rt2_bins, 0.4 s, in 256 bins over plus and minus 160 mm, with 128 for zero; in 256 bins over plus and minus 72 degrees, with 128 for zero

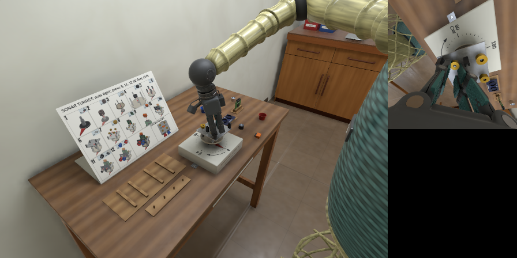R 569 -180 148, -18 -19 -96, 71 -70 0, 18. Base. Camera 238 427 648, 47 -65 -59, -81 -58 0

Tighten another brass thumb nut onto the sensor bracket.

0 128 127 128 128 128 134 233 128 128 128
